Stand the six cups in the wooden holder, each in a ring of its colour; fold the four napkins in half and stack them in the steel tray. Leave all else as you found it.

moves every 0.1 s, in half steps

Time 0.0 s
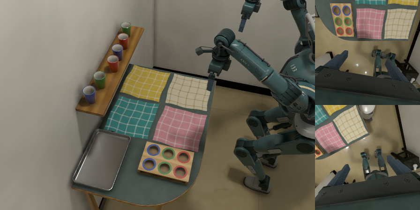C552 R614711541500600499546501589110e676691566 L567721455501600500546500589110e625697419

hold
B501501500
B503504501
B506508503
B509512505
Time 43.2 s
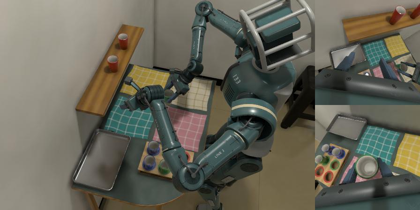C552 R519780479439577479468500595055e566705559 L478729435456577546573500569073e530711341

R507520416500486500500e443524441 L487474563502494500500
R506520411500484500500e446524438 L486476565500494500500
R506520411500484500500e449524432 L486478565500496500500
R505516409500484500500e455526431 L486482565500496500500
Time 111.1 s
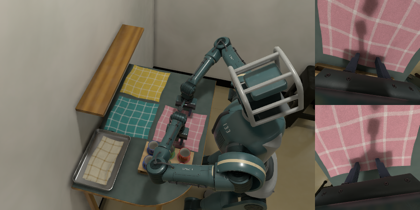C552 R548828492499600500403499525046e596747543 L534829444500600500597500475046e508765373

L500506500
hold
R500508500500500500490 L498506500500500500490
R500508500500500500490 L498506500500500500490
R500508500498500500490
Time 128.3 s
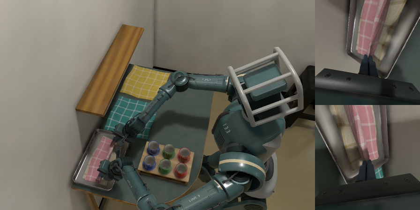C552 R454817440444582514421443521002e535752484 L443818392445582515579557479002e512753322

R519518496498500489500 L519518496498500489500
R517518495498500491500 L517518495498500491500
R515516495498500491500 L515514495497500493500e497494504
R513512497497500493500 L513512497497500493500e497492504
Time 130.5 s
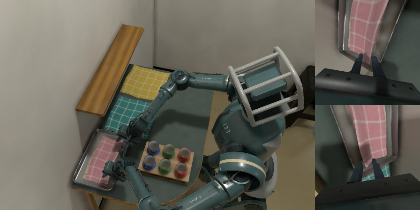C552 R462817438452587513416450522028e536751487 L451818390452587513584550478028e513750320

R513472497 L515472497
R513474497500500500503 L515474497500500500503
R514472503498500498500e501478513 L513474505498500498500
R516472513497500493500e506476522 L516472513497500493503
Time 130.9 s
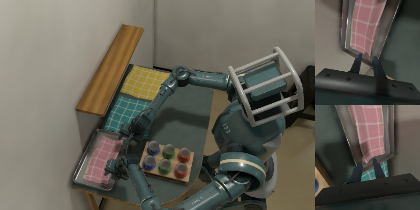C552 R465811438452587512416451522031e536747489 L454812390452587513584550478031e514748317

R520474531498500489500 L521472529498500489500
R524472542497500487504 L524470542497500487500
R528470553495500483500 L530470553495500483500
R530468561494500478500 L532468562494500478505
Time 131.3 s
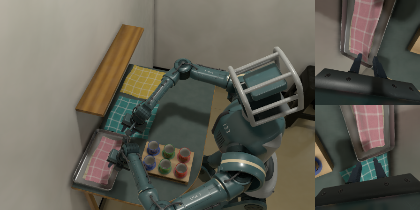C552 R470804446461591510411459523035e539743498 L459805399461591510589540477032e510745324

R535468569495502476500 L533466568494500478500
R536468573493502476504 L536468573493500476500
R533468574493500476500 L536468573493500476500
R533470574493500476503e528480541 L536470573495500476504e483480580
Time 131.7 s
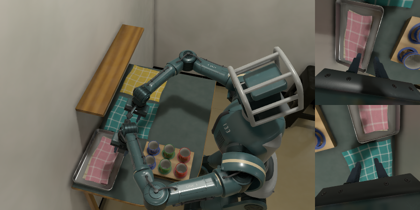C552 R477797462478597505406477525039e546740510 L466798414478597506594523475037e505741340

R532474572495500476500 L532472570495500476500e489480581
R529476567494500478500 L530474563494500478503e494484578
R525480556496500481500 L527480557496500481500
R523482548497500483504 L521484547497500485500
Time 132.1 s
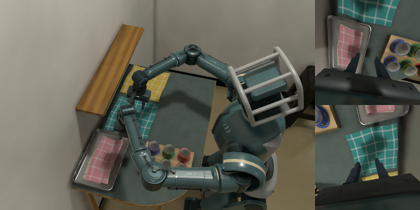C552 R484792477494600501403494525042e551737516 L473792428494600501597506475044e503738357

R515484534499500487500 L515486534498500489500
R508492522497500493500 L510492520497500493500
R504498509498500498500 L504498509
L500500502500500500503
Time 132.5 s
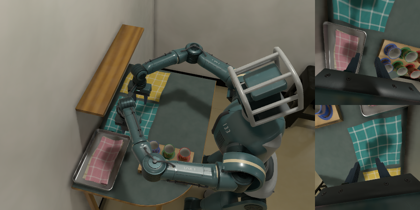C552 R486790482500600499403500525046e552737518 L475790434500600500597500475044e504738364

R500500500 L498500500
hold
hold
hold
B500498500
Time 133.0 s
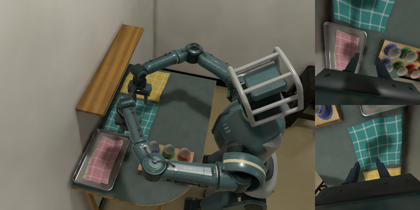C552 R486790482500600500403500525046e552737518 L475790434500600500597500475047e504738364

B500492500
B500485500
B500478500
B500473500
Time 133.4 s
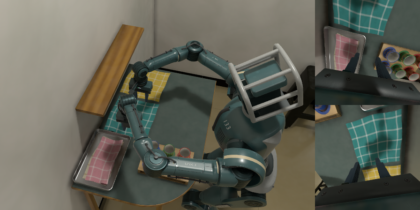C552 R488790488500600500403500525046e554737524 L477790439500600500597500475047e505738369

B501469500
B501468500
B500470500
B500474500
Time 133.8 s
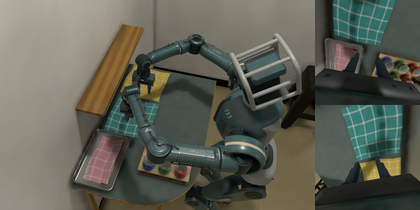C552 R491790501500600500403500525046e557737537 L480790453500600500597500475047e508738382

B500479500
B500485500
B500493500
hold
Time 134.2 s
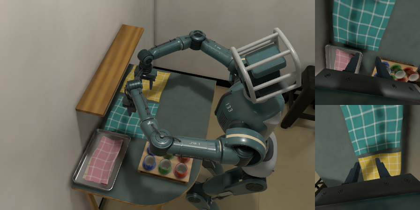C552 R493790508500600500403500525046e559737544 L482790459500600500597500475047e510738389

hold
R500502500 L500502500 B500500500
R500512502e500512500 L500512502e500512500
R500528500e500528500 L500528500e500528500
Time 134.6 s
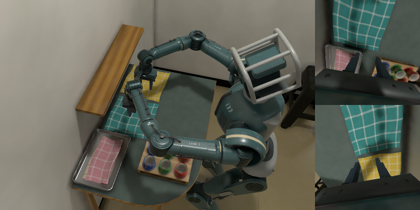C552 R493791508500600500403500525046e559738544 L482791459500600500597500475047e510739389

R500542500e500540500 L500542500e500540500
R500550500e500546500 L500550500e500546500
R500550500e500546500 L500550500e500548500
R500546500e500546500 L500546500e500546500
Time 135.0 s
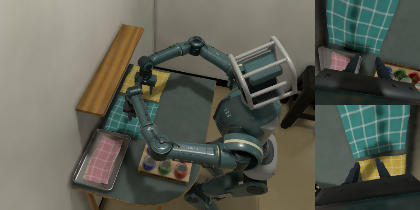C552 R493801508500600500403500525046e559747544 L482802459500600500597500475047e510749389

R500544500e500546500 L500544500e500544500
R500540500e500542500 L500538500e500542500
R500528500e500534500 L500526500e500534500
L500512500
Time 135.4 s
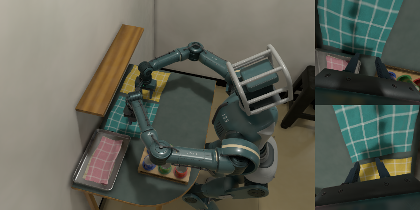C552 R493810508500600500403500525046e559756544 L482810459500600500597500475047e510757389

L500502500
hold
hold
hold
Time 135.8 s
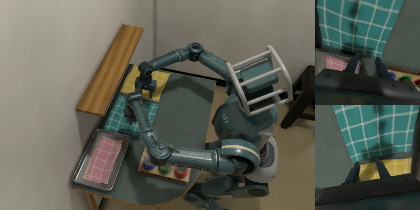C552 R493810508500600500403500525046e559757544 L482810459500600500597500475047e510758389

R498506500 L498506500
R496514499 L494514501
R492524500 L489524502
R490530500 L487532503
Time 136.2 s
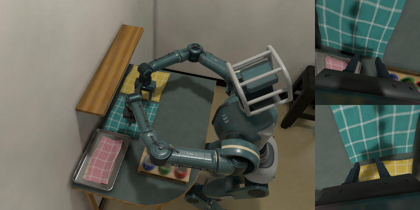C552 R492812508500600500403500525046e558758543 L481813459500600500597500475047e510759390

R486534499 L483536503
R484534501 L479536502
R483530503 L479532502
R483522503 L479524504
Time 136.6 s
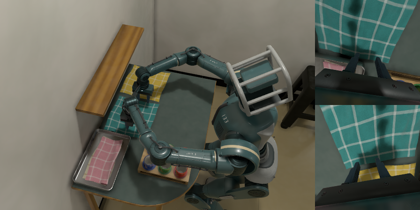C552 R488819508500600500403500525046e556762541 L476821460500600500597500475047e510763392

R481516502 L476516505
R476512505 L474512505
R470510506 L473510504500500500500
R470508506 L472508506
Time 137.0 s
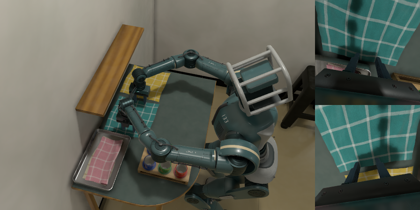C552 R483823509500600500403500525046e553764536 L471824461500600500597500475047e511765397

R477504503 L476506505
R483502503 L485502503
R491502502 L493500503
hold
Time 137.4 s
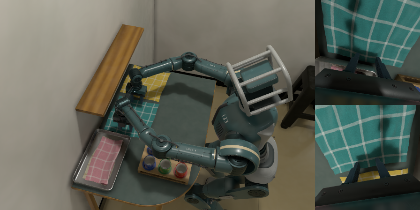C552 R479823509500600500403500525046e551764533 L467824462500600500597500475047e512766401

hold
hold
R500504500 L498506500
R500510502 L498510502
